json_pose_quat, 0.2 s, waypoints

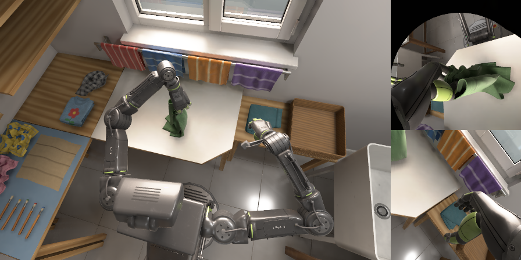R 446 -288 1040, 3 -1 -100, 93 37 3, 71, tips 15 4 124, 21 90 125, 4 90 125, -13 91 122, -27 92 108. L 518 83 1066, 37 4 -93, 80 50 34, 0, tips 24 -61 113, 21 -73 125, 5 -38 121, -13 -52 122, -27 -53 109. Base. Camera 80 -161 1887, 36 16 -92, 24 -97 -7
{"right": {"position": [0.446, -0.288, 1.040], "rotation": [0.018, 0.560, 0.829, 0.004], "gripper": 0.071, "thumb": [0.015, 0.004, 0.124], "index": [0.021, 0.090, 0.125], "middle": [0.004, 0.090, 0.125], "ring": [-0.013, 0.091, 0.122], "little": [-0.027, 0.092, 0.108]}, "left": {"position": [0.518, 0.083, 1.066], "rotation": [0.155, 0.488, 0.852, 0.113], "gripper": 0.000, "thumb": [0.024, -0.061, 0.113], "index": [0.021, -0.073, 0.125], "middle": [0.005, -0.038, 0.121], "ring": [-0.013, -0.052, 0.122], "little": [-0.027, -0.053, 0.109]}, "base": [0.000, 0.000, 0.000]}

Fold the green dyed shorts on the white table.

{"right": {"position": [0.440, -0.279, 1.047], "rotation": [0.047, 0.529, 0.847, -0.007], "gripper": 0.075, "thumb": [0.015, 0.002, 0.124], "index": [0.021, 0.091, 0.125], "middle": [0.004, 0.092, 0.125], "ring": [-0.012, 0.092, 0.122], "little": [-0.027, 0.094, 0.107]}, "left": {"position": [0.517, 0.081, 1.079], "rotation": [0.150, 0.461, 0.867, 0.111], "thumb": [0.020, -0.073, 0.105], "index": [0.020, -0.057, 0.120], "middle": [0.006, -0.034, 0.118]}}
